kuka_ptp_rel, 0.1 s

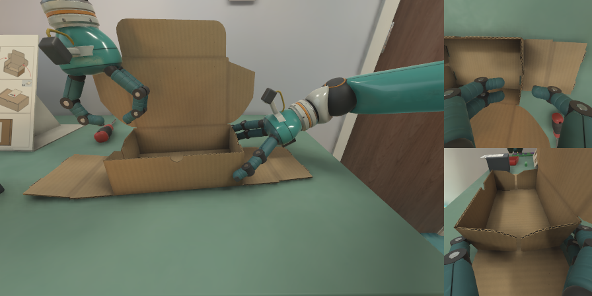R joints 66 56 -61 83 136 -47 6, 520 -71 33, 1 88 -47, 100 -1 0, 126, tips 0 -81 141, 12 86 138, -12 81 142. L joints 89 55 -62 94 89 -88 -35, 524 147 107, -2 -11 -99, 3 99 -11, 40, tips 0 29 130, 12 -28 130, -12 -28 131. Torso joints 435. Base. Head -7 28. Camera 194 -11 220, 88 -10 -47, -12 -99 0

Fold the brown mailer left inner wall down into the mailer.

R: SET_thumb({thumb_x 0.0, thumb_y -2.9, thumb_z -1.1})
R: SET_index({index_x 0.0, index_y -10.0, index_z 3.8})
R: SET_middle({middle_x 0.0, middle_y 1.2, middle_z 0.3})
L: PTP_REL {A1 -1.84, A2 2.22, A3 0.62, A4 -0.47, A5 0.55, A6 0.65, A7 -2.81}
L: GRIP(39.3)
